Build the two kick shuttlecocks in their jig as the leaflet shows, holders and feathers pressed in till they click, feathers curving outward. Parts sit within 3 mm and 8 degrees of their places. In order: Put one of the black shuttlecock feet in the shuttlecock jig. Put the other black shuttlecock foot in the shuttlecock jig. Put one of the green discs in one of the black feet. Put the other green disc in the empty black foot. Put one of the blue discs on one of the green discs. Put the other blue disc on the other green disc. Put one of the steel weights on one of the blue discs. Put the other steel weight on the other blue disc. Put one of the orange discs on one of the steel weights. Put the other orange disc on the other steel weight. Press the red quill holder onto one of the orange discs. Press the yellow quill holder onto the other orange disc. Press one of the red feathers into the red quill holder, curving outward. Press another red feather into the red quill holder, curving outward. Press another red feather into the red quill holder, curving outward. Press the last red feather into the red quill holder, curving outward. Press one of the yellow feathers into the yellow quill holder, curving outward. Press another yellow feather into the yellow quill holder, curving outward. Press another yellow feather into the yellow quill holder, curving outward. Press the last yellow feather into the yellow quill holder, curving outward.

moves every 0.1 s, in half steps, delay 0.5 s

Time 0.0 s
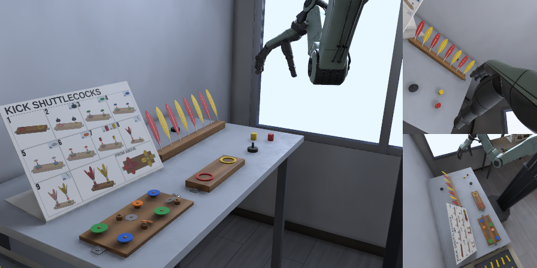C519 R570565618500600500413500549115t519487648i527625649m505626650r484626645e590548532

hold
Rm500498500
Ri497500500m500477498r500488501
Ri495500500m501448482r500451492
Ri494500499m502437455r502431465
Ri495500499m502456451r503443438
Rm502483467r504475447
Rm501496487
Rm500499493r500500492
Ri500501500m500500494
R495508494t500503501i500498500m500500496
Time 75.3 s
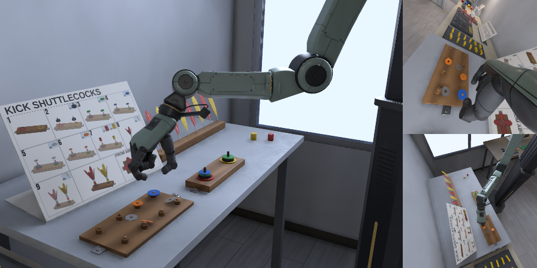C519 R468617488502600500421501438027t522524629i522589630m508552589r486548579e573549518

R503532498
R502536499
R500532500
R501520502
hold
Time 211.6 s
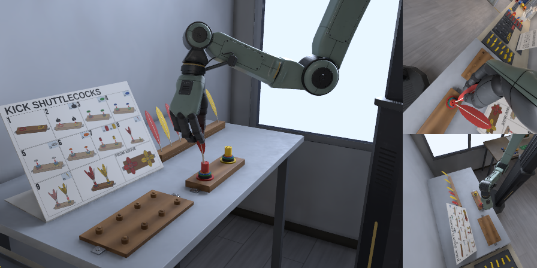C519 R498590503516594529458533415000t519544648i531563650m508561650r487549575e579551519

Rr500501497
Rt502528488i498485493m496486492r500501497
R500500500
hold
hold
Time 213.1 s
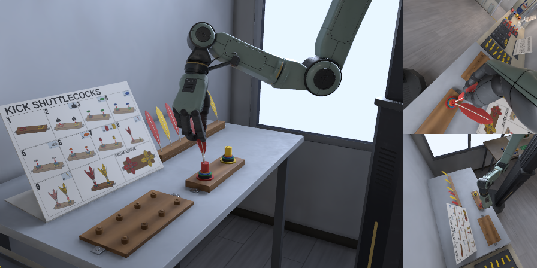C519 R499590505513596523460526412000t520546648i531562649m505560649r487551568e581552521

hold
hold
R506518505
R505510504
R502504503
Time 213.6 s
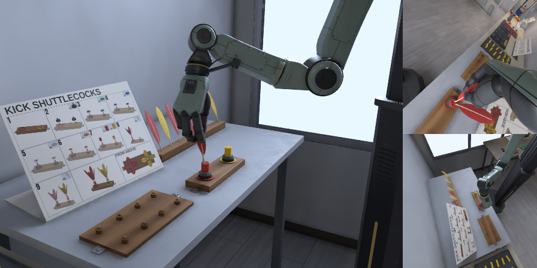C519 R499591505511597523460525412000t520547648i529562649m505560649r487551568e582552521

R500498500
R500496497
R500494497
hold
hold
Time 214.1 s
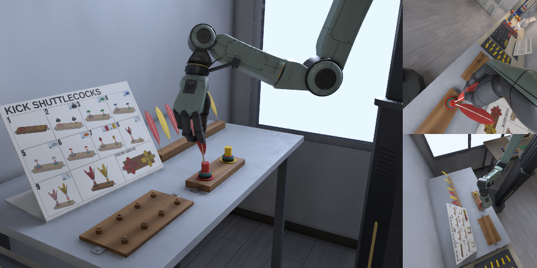C519 R499591505512597523461526412000t520547648i529563649m505560649r487551568e581552521

hold
R497502502499508498500
R495502506499518498500
R492502509499526498500
R492500509500530500500
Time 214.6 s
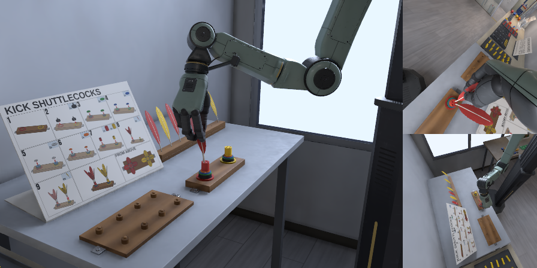C519 R499590505512597523461526412000t520547648i529563650m505560649r487551568e581552521

R492500509500532500500
R492500509500534500500
R492500509501534502500
R494500509501532502500
R494500509500532500500
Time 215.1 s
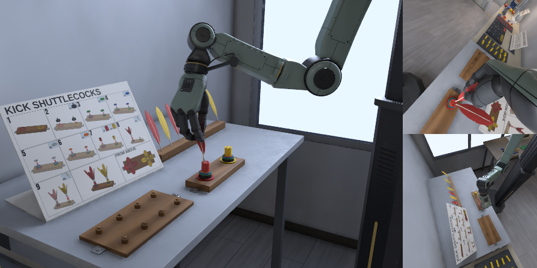C519 R498590506516597520450526417000t520547648i529563650m505560649r487551568e581552521

R496500511500534500500
R496500511501534502500
R496500511501532502500
R496500511500532500500
R498500511500532500500
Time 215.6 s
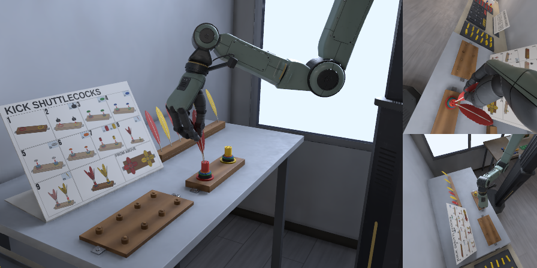C519 R496590508522597515427526437000t520547648i529563650m505560649r487551568e584553521

R498500511502532499500
R500500510502532499500
R500500510501532502500
R501500512501534502500
R501500512500534500500
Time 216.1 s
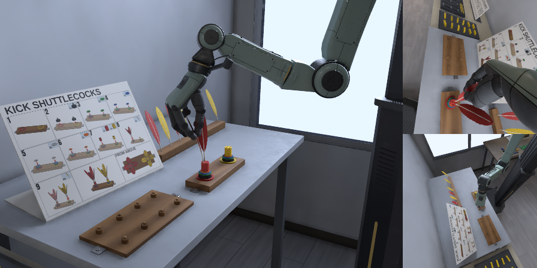C519 R494590511525597507411526464000t520547648i529563650m505560649r487551568e587553521

R501500512500532500500
R503500510502532499500
R503500510502532499500
R503500510500532500500
R506500511500532500500
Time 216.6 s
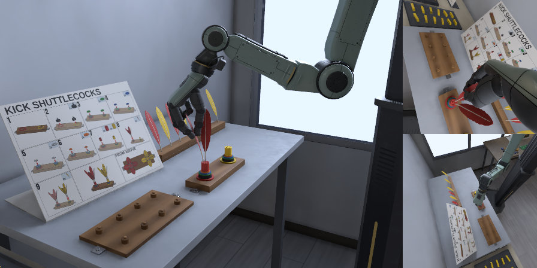C519 R494590513526597499404526494000t520547648i529563650m505560649r487551568e590554521

R504500509502526499500
R502500506502520499500
R501502502
hold
R501502502
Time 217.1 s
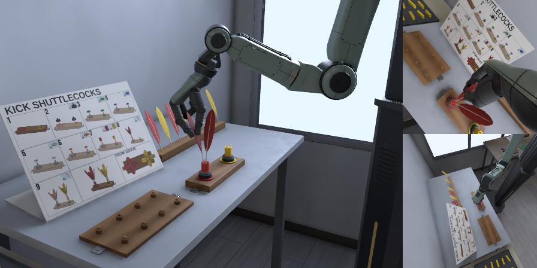C519 R495590516524596490407526525000t520547648i529563650m505560649r487551568e592554520

R501502502500500500500
hold
hold
Rt501515495i499492497m501493496
Rt499500500i500499500m500499500
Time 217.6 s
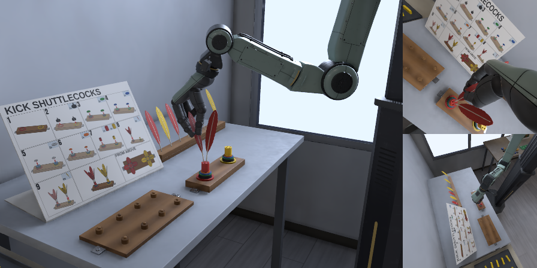C519 R495590517523596487412526539000t520547648i529563650m505560649r487551568e592554520

Rt500499500i500501500m500501500
hold
Rt500500499i500501499m500501499
Ri500501500m500501500
Rt500496500i500505500m499505500r500500501
Rt499490500i500511500m500514500r500498506
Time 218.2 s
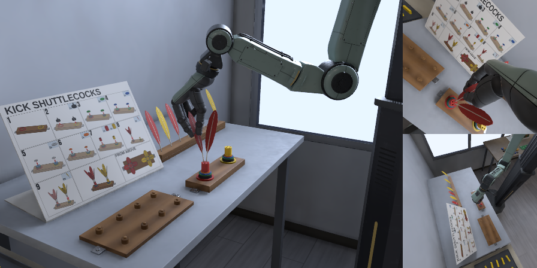C519 R495590517523596487412526539000t520545648i529564650m505561650r487551568e592554520

Rt499487501i501512500m502515500r500497508
Rt500491501i501509501m502511501r500498508
Rt500497501m502505501r500500505
Rm502502500r500500503
Rr500500502
hold
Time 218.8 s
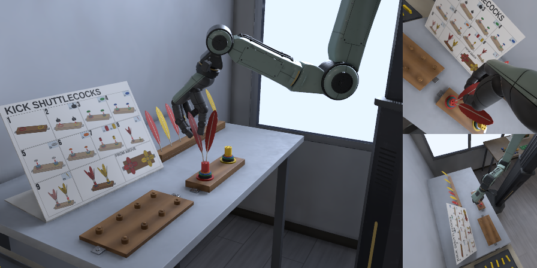C519 R495591517523596487412526539015t520538648i529573649m505572649r487550572e592554520

hold
hold
R498490501501500502500
R494472505502500506500
R488450507503500508500
R483428510506500511500
